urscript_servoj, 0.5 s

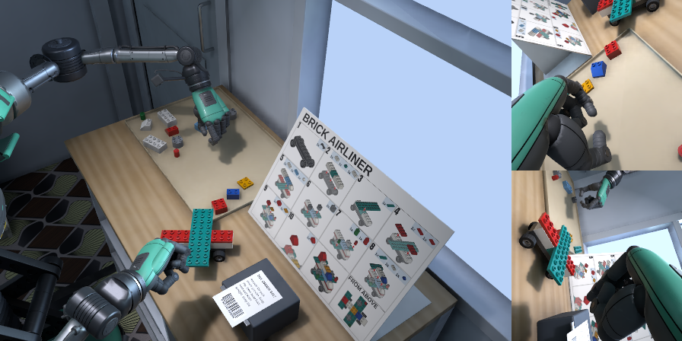R joints 55 67 -43 126 87 -35 -49, 517 -103 964, 63 25 -73, 3 94 34, 0, tips 21 44 80, 17 47 124, 6 44 75, -10 40 66, -22 39 60. L joints 88 70 -72 82 114 -71 -54, 554 350 904, -1 -1 -100, -48 88 0, 10, tips 17 -29 106, 18 -65 108, 6 -43 74, -10 -40 66, -21 -39 60. Torso joints 186. Base. Camera 622 -628 1717, 4 72 -69, 100 -6 0
servoj([0.9656, 1.1676, -0.7508, 2.1907, 1.5202, -0.6090, -0.8492]) # right
rq_move(255) # right
set_thumb([0.021, 0.044, 0.080]) # right
set_index([0.017, 0.047, 0.124]) # right
set_middle([0.006, 0.044, 0.075]) # right
set_ring([-0.010, 0.040, 0.066]) # right
set_little([-0.022, 0.039, 0.060]) # right
servoj([1.5303, 1.2239, -1.2626, 1.4390, 1.9967, -1.2360, -0.9362]) # left
rq_move(228) # left
set_thumb([0.017, -0.029, 0.106]) # left
set_index([0.018, -0.065, 0.108]) # left
set_middle([0.006, -0.043, 0.074]) # left
set_ring([-0.010, -0.040, 0.066]) # left
set_little([-0.021, -0.039, 0.060]) # left
set_torso([0.186])
set_base([0.000, 0.000, 0.0000])

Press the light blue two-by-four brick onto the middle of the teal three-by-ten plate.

servoj([0.9224, 1.1717, -0.7159, 2.1369, 1.7442, -0.6185, -1.1489]) # right
set_index([0.017, 0.047, 0.125]) # right
servoj([1.4550, 1.3198, -1.2057, 1.2075, 2.0281, -1.2507, -1.0446]) # left
rq_move(227) # left
set_thumb([0.017, -0.029, 0.107]) # left
set_little([-0.021, -0.039, 0.059]) # left
set_base([0.000, 0.000, -0.0004])
